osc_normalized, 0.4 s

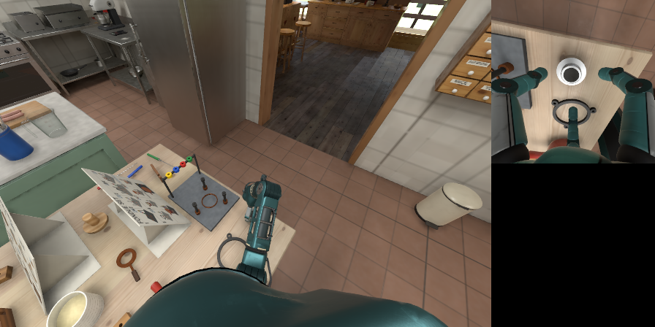R 427 -233 907, 0 0 -100, -99 -14 0, 92, tips 0 -54 152, 46 27 152, -47 27 152. Base. Head -26 49. Camera 100 -34 1643, 59 -29 -75, -43 -90 0

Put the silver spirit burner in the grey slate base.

[0.013, 0.018, -0.041, 0.000, 0.000, 0.000, -0.24, 0.000, 0.000, 0.000, 0.000, 0.000, 0.000, 0.000, 0.000, 0.000, 0.000, 0.000, 0.000, 0.000, 0.000]
